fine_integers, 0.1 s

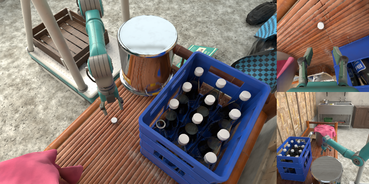R 771 -371 162, 17 -12 -98, 51 86 -1, 58. Camera 1089 -578 867, -34 41 -85, 79 62 -2
77118,-37090,16237,7751,28357,-1023,5844

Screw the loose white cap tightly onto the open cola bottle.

76126,-36955,11053,5108,30125,-570,5841
